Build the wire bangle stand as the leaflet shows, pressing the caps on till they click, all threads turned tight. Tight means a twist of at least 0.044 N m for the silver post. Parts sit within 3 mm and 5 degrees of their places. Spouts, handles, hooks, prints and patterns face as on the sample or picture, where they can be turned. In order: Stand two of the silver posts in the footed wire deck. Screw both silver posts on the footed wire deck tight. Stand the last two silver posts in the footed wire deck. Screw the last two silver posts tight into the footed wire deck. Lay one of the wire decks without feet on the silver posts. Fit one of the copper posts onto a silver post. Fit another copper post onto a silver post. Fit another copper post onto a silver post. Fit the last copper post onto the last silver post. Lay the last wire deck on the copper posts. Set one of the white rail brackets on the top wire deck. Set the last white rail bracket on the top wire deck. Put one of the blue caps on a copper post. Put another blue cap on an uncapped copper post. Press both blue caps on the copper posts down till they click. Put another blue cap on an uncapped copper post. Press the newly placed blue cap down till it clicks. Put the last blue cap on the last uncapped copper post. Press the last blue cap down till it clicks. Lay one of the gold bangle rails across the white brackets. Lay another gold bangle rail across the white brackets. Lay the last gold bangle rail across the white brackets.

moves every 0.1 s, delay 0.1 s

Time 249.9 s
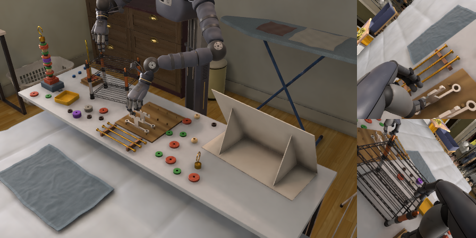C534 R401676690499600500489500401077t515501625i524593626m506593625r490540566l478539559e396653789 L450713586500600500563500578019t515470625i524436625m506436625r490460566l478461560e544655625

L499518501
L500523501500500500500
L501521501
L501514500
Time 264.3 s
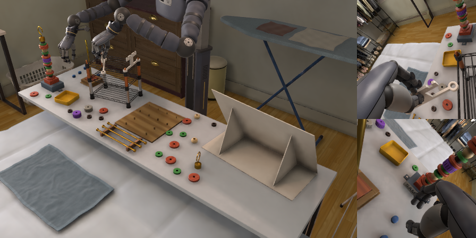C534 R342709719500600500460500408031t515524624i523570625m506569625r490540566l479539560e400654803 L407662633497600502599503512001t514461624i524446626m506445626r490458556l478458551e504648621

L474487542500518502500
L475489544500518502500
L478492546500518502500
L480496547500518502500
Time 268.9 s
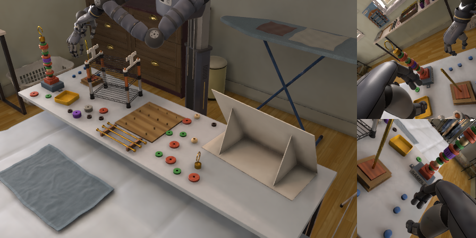C534 R351709742500600500460500408031t515524624i523570625m506569625r490540566l479539560e407646826 L380657688495600501596505472031t515476625i524430626m506430625r490460566l479461559e468644644

R508499518501500500500 L487504552500494498500
R505499509 L493514551499494498500e480492525
L498523549499495499500e484486514
L502533542500496499500e489486507
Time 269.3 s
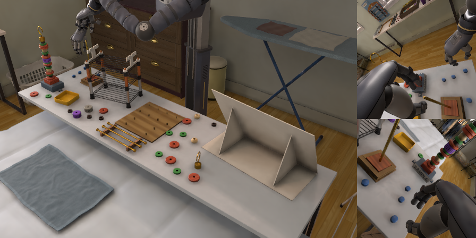C534 R353709747500600500460500408031t515524624i523570625m506569625r490540566l479539560e408643831 L376662710498600500598502481031t515476625i524430626m506430625r490460566l479461559e459640655

L505542535500496499500e492490506
L505548525500497499500e495493504
L504552516e497497503
R500500500 L503554509501499500500e501508505
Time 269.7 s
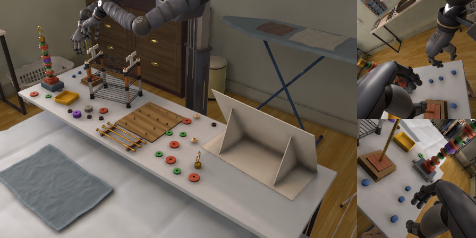C534 R353709747500600501460500408031t515524624i523570625m506569625r490540566l479539560e408643830 L378679721500600500599500484031t515476625i524430626m506430625r490460566l479461559e456637657

L501555503e506519508
L500556501e510528513
L501556500e511529515
L501552500
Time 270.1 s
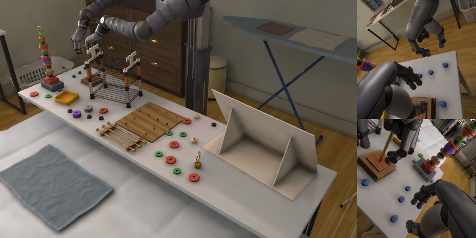C534 R353709747500600501460500408031t515524624i523570625m506569625r490540566l479539560e408643830 L378706723500600500599500485031t515476625i524430626m506430625r490460566l479461559e459647662

L501546500
L500536500500500500500
L500523500
L500512500
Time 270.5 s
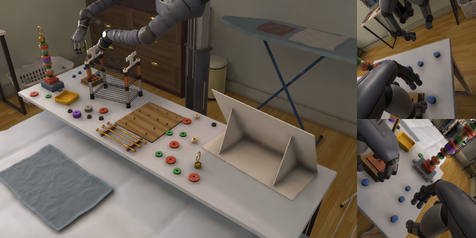C534 R353709747500600501460500408031t515524624i523570625m506569625r490540566l479539560e408643830 L378722723500600500599500485031t515476625i524430626m506430625r490460566l479461559e462653668

hold
hold
hold
L501503499
L501507498
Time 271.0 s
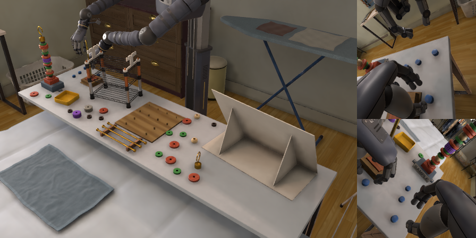C534 R353709747500600501460500408031t515524624i523570625m506569625r490540566l479539560e408643830 L378723723500600500599500485031t515476625i524430626m506430625r490460566l479461559e462654668

L501514498
L501519499
L501520500
L501516500
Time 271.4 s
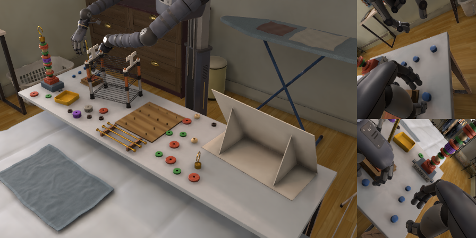C534 R353709747500600501460500408031t515524624i523570625m506569625r490540566l479539560e408643830 L379729722500600500599500485031t515476625i524430626m506430625r490460566l479461559e463656670

L500511500
L500508500
L500504500
hold
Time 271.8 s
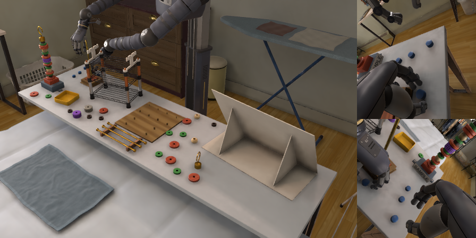C534 R353709747500600501460500408031t515524624i523570625m506569625r490540566l479539560e408643830 L379734722500600500599500485031t515476625i524430626m506430625r490460566l479461559e464658673

hold
Lt500495500i500506500m500505500
Lt500494500i500507500
Lt500494500i500507500m500505500
Lt500495500i500506500m500506500
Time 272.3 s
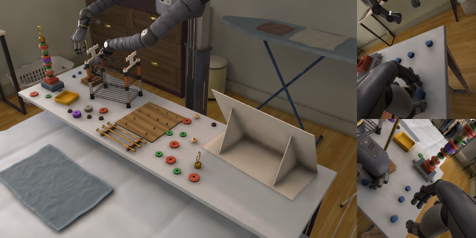C534 R353709747500600501460500408031t515524624i523570625m506569625r490540566l479539560e408643830 L379734722500600500599500485022t515472625i524435626m506434626r490460566l479461559e464658673

Lt500499499i500503499m500501499
Lt500494498i499505498m500504498r500500499l500500499
Lt500498499i500503499m500501499r499500500l500500501
Lt500494499i499504500m500503500r500500499l500500499
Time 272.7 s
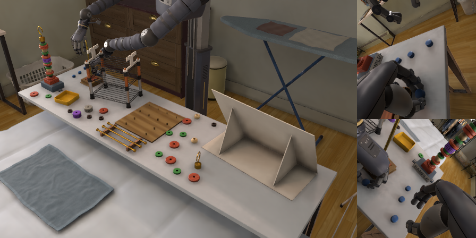C534 R353709747500600501460500408031t515524624i523570625m506569625r490540566l479539560e408643830 L379734722500600500599500485015t515468624i524440625m506438624r490460565l479461559e464658673

L500499500t501493499i499504500m500503500r500500497l501500497
R501504500 L500494500t501494499i499504499l501500497
R501508499 L500487500t501493498i499505498m500503499r500500497
R501516499 L500475500t501492498r500500497l500500498e496490486
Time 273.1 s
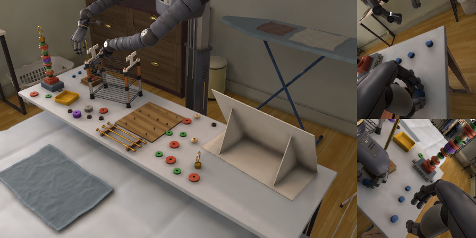C534 R353710747500600501460500408031t515524624i523570625m506569625r490540566l479539560e409644830 L379733722500600500599500485013t515468624i524440626m506439625r490460563l479461557e464657672

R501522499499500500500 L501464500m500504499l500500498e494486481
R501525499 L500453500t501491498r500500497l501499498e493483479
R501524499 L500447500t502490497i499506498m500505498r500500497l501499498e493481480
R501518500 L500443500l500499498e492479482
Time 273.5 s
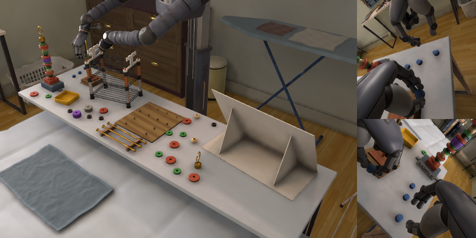C534 R353719746500600500460500408031t515524624i523570625m506569625r490540566l479539560e410649827 L378716722499600500599501485013t515468624i523441625m506439625r490460560l479461554e461650664

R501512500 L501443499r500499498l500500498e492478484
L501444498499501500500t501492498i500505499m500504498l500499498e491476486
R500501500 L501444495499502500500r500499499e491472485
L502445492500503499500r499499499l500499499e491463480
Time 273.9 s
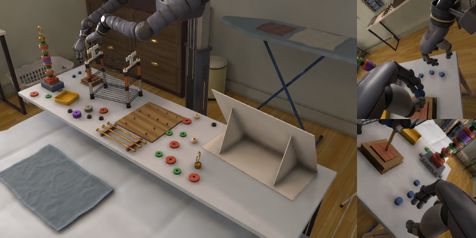C534 R354723746500600500460500408031t515524624i523570625m506569625r490540566l479539560e410650826 L379692722499600499599501484012t515468624i524441626m506440625r490459558l479460552e457640657

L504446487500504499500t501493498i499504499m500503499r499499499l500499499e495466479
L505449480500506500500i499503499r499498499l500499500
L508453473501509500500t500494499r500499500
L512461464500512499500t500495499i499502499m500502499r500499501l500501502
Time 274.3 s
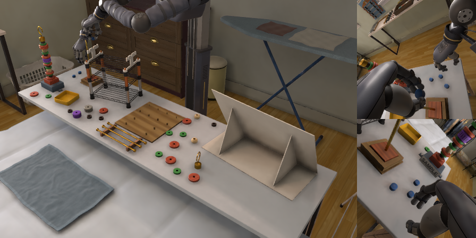C534 R353723746500600500460500408031t515524624i523570625m506569625r490540566l479539560e410650826 L380672716499600499598501479013t515468624i524441626m506440625r490458557l478458551e457630649

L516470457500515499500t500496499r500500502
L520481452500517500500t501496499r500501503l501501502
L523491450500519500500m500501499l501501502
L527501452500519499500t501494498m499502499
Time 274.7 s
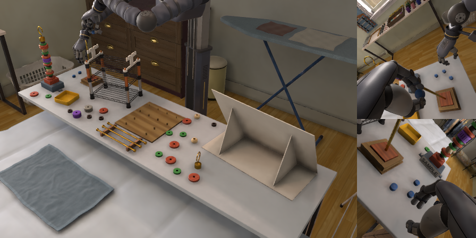C534 R353723746500600500460500408031t515524624i523570625m506569625r490540566l479539560e410650826 L388658696499600499590500456014t515469624i524441625m507440625r490458559l479459553e470624630

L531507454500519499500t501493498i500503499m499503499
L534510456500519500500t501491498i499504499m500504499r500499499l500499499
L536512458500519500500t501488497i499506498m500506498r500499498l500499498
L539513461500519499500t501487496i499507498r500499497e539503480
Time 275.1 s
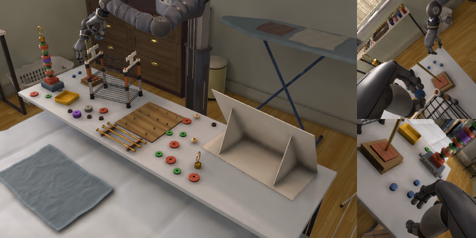C534 R354723746500600500460500408031t515524624i523570625m506569625r490540566l479539560e410650826 L401661677499600500574501433013t515468624i524440626m506440625r490458559l479460554e487627618

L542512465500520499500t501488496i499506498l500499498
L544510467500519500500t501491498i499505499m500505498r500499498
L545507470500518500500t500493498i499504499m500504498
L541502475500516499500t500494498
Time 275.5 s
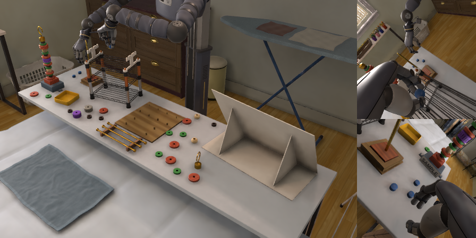C534 R354723746500600500460500408031t515524624i523570625m506569625r490540566l479539560e410650826 L417665664499600500555501417012t516467624i524441626m506440625r490458557l478459552e501628613

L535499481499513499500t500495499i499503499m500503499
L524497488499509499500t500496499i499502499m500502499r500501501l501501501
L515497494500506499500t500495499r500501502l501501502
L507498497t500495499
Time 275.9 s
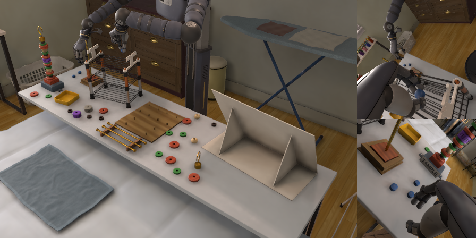C534 R354723746500600500460500408031t515524624i523570625m506569625r490540566l479539560e410650826 L433665655499600500538500407013t515469624i524441625m506440625r490458557l478459552e514627609

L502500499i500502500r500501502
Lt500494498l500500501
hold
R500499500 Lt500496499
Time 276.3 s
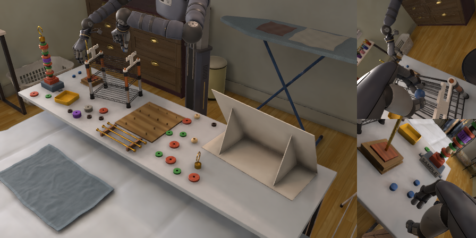C534 R354723746500600500460500408031t515524624i523570625m506569625r490540566l479539560e410650826 L434665655500600500536500407013t515468624i524440626m506440625r490459559l479459553e514627609

R501495499
R502489497 Lt501495499i499503499
R503480493 Lt501494499
R505473488
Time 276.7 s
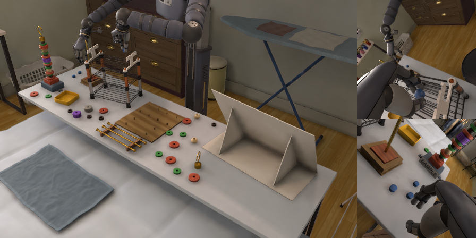C534 R354720745500600500460500408031t515524624i523570625m506569625r490540566l479539560e410649827 L434665655500600500536500407013t515468624i524441626m506439624r490459559l478459554e514627609

R509474480 Li500502499
R512482474 Lt500496499
R514498471
R514513471500501499500 Lr500500501
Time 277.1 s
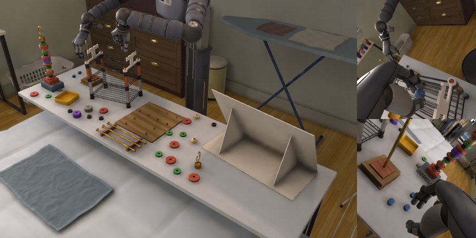C534 R358711736500600500460499408031t515524624i523570625m506569625r490540566l479539560e408650824 L434665655500600500537500407013t515468625i524440626m506439625r490459559l478459554e514627609

R512524476
R508526485500500500500 Ll501500501
R504521493
R501515499
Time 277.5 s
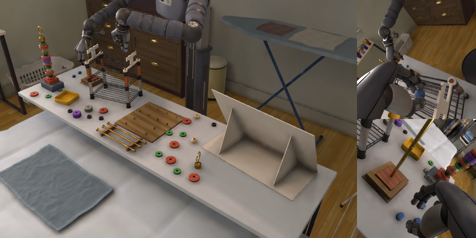C534 R362721728500600500460500409031t515524624i523570625m506569625r490540566l479539560e410657818 L434665655500600500536500407013t515468625i524441626m506439624r490459560l479459554e514627609

hold
hold
R500500500
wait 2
R500503500
